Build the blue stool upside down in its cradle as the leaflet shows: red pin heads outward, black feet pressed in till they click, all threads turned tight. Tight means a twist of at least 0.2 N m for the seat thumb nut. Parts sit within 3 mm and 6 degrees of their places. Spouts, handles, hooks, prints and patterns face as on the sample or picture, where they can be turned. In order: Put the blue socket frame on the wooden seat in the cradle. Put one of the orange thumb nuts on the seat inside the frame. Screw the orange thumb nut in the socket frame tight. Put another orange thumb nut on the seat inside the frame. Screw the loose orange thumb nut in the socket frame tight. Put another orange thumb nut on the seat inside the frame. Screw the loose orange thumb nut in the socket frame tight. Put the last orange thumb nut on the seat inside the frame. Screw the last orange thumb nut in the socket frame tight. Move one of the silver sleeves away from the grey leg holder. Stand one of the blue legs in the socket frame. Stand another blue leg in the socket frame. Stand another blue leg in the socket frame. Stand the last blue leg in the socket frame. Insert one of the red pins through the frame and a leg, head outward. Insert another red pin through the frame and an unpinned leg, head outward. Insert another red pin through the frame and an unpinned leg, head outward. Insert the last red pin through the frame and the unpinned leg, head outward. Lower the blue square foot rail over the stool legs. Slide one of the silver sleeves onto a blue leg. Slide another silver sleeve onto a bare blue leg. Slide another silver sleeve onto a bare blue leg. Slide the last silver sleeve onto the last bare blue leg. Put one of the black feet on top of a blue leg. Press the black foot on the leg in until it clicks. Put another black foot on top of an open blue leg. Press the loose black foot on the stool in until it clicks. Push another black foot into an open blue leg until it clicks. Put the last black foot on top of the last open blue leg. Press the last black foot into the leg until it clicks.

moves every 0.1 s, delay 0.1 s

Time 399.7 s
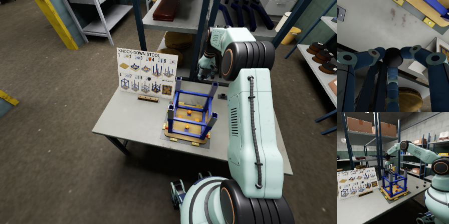C557 R556637411500600500402500521026t500479645i518511645m482510645e551553327

B484531501
B486528501
B488523500
B490518500
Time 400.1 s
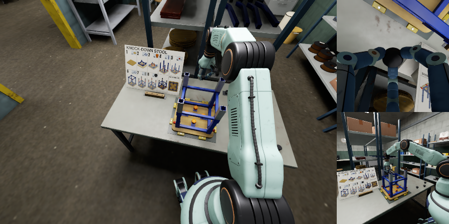C557 R556637411501600501402500521026t500479645i518511645m482510645e552553327

B493514500
B496509500
hold
hold
